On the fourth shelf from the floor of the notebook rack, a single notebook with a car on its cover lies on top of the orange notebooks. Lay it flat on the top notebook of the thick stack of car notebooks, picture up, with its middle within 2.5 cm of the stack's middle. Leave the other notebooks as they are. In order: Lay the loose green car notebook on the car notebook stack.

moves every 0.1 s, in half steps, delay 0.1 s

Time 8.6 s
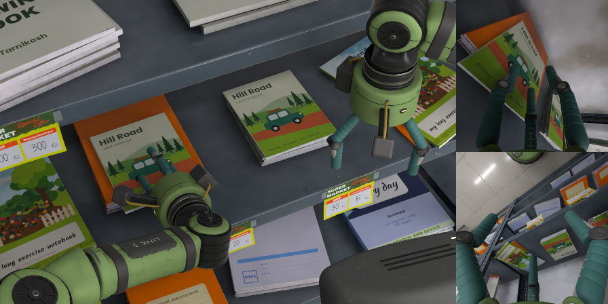C548 R546689420500600500408500461102e609651396 L466733451460529587488404526047e438693361

L532518432510500504500
L520536456510498506500
L510550478510498506500
L504552494510500506500
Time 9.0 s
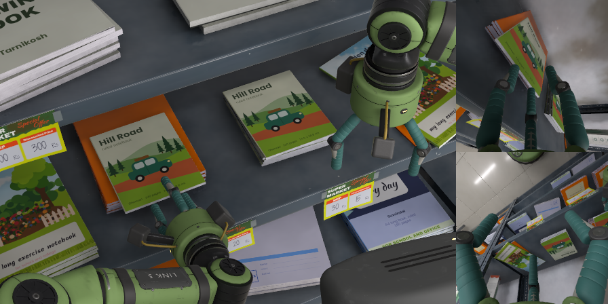C548 R546689420500600500408500461102e609651396 L472737439459522588490402520047e438695361

L502540500508500504500
L502522500
hold
hold
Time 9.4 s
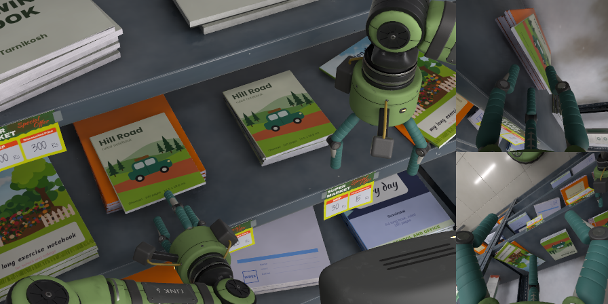C548 R546689420500600500408500461102e609651396 L472744439458517589492401515047e439701364

hold
hold
hold
hold
L496500508
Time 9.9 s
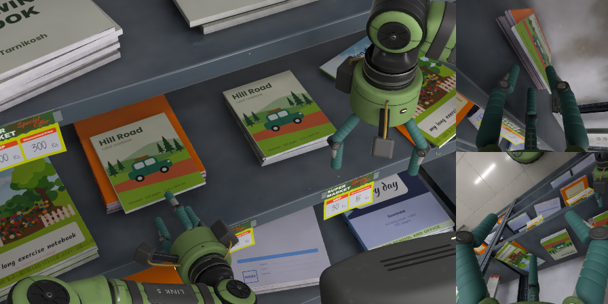C548 R546689420500600500408500461102e609651396 L472744439458517589492402515047e439701364

L490500520
L484500532500498500500e502494502
L482502540e506494506
L484502540
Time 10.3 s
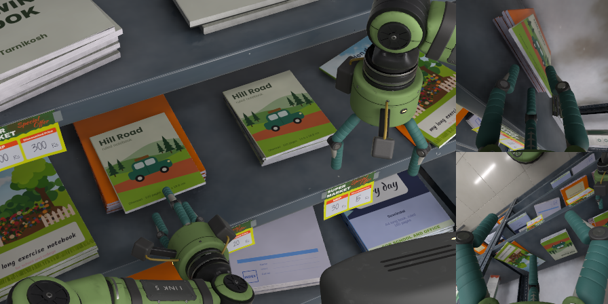C548 R546689420500600500408500461102e609651396 L471744442458517589492402515047e439701364

L488500534500498500488
L492498520502500502500
L496492508506500502470
L500490500510500504500
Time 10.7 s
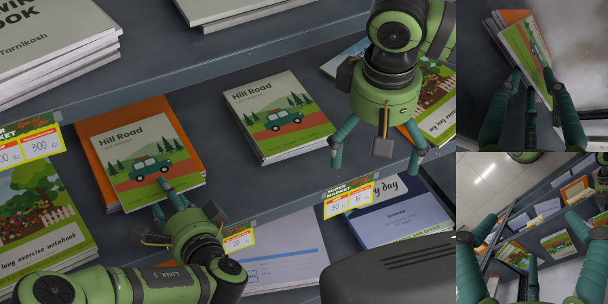C548 R546689420500600500408500461102e609651396 L468744448457517589492401515035e441701366

L500486498512500506476
L502488500512500506500
L500490500508500504500
L500494500504500502500
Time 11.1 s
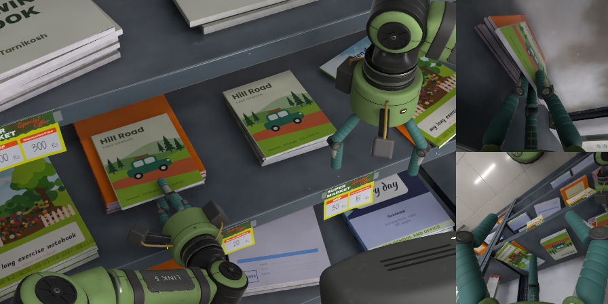C548 R546689420500600500408500461102e609651396 L468741448456508590496400507012e441702366

L500488500
L500472500504500502500
L500458500506500502500e498478494
L500454500508500504500e498478494
